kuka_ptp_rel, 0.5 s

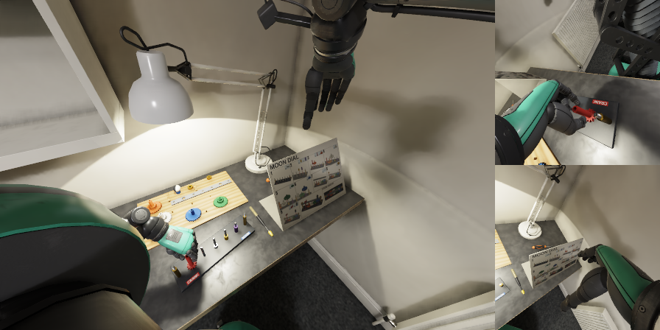R joints 119 9 -88 83 -100 89 -106, 489 86 524, 0 0 -100, 100 0 0, 96, tips 15 -12 123, 21 106 124, 4 106 125, -13 107 122, -28 104 102. L joints -45 35 28 116 85 -73 -85, 207 343 79, 1 -4 -100, -34 94 -4, 15, tips 15 -26 124, 15 -68 125, 6 -44 70, -10 -42 64, -22 -40 58. Torso joints 341. Base. Camera 94 41 671, 69 38 -62, 47 -88 -2

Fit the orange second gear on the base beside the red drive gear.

R: PTP_REL {A1 -0.01, A2 -0.10, A3 -0.02, A4 -0.13, A5 -0.01, A6 -0.01, A7 -0.04}
L: PTP_REL {A1 -1.27, A2 0.69, A3 6.95, A4 2.74, A5 2.92, A6 -3.16, A7 5.29}
L: GRIP(15.2)
L: SET_thumb({thumb_x 0.3, thumb_y 1.2, thumb_z 1.0})
L: SET_middle({middle_x 0.1, middle_y 1.1, middle_z 1.7})
L: SET_ring({ring_x -0.5, ring_y 0.2, ring_z 1.0})
